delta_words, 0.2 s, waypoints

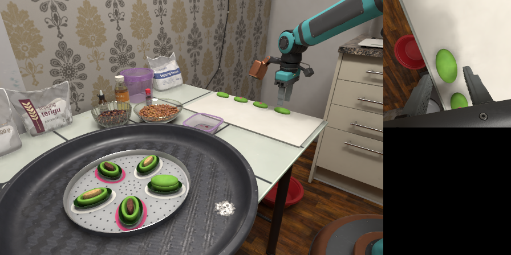R 360 389 964, 0 100 0, -70 0 -71, 49. Camera 449, -1 46 89, 100 2 0

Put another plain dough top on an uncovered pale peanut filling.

R down 23 away 1 ccw 1
